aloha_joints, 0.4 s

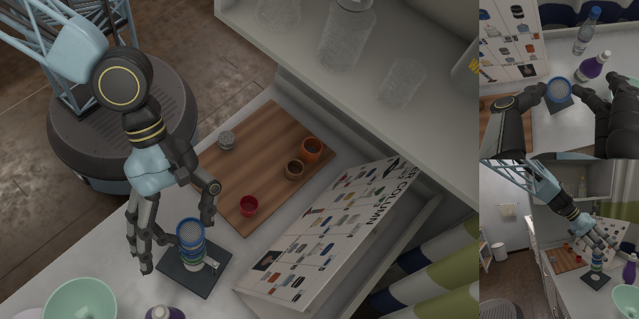R joints 74 58 67 112 74 -36 -23, 769 -323 223, 60 -17 -79, -25 -97 2, 44, tips 0 -34 176, 30 94 177, 0 33 178, -30 94 176. Torso joints 499. Camera 968 -471 909, -28 39 -87, 74 67 6
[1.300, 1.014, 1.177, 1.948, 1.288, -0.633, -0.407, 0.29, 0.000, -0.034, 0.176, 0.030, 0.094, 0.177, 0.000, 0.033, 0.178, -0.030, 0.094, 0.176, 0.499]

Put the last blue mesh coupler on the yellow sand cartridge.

[1.296, 1.022, 1.170, 1.951, 1.269, -0.633, -0.392, 0.19, 0.000, -0.018, 0.171, 0.030, 0.094, 0.177, 0.000, 0.006, 0.169, -0.030, 0.095, 0.176, 0.499]
